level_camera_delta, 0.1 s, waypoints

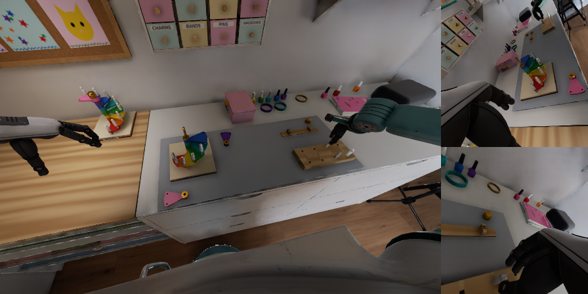R 453 451 395, 0 100 -1, 61 1 79, 23, tips 15 28 125, 24 66 126, 7 65 126. L -371 306 212, 0 100 0, -68 0 -73, 96, tips 15 12 123, 21 -106 124, 4 -106 125. Base. Head -12 52. Camera 537, 0 79 62, 100 0 0

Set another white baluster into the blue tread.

R502524500500498500488t500505500i500492500m500492500 L500501500 B500499500 E505497
